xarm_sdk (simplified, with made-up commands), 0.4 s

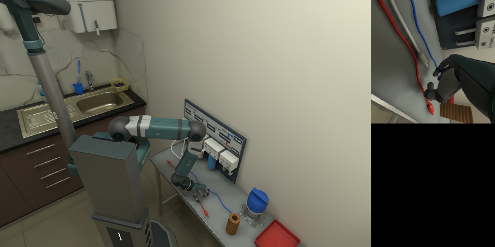R 134 -410 818, -34 -44 -83, 73 -69 6, 11, tips 18 28 106, 17 66 108, 6 43 74. Base. Camera -619 -429 1933, 79 15 -59, 21 -98 3
arm.set_servo_cartesian([134.1, -409.9, 818.4, 175.6, 33.5, 44.2])
arm.set_gripper_position(100)
arm.move_thumb(17.6, 28.2, 106.4)
arm.move_index(17.4, 66.0, 107.7)
arm.move_middle(6.5, 43.0, 74.4)
base.move(0.0, 0.0, 0.0)

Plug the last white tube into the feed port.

arm.set_servo_cartesian([184.1, -387.6, 829.8, 181.6, 35.4, 59.5])
arm.set_gripper_position(107)
arm.move_thumb(17.5, 27.7, 106.0)
arm.move_index(17.2, 66.3, 107.7)
arm.move_middle(6.5, 43.1, 74.6)
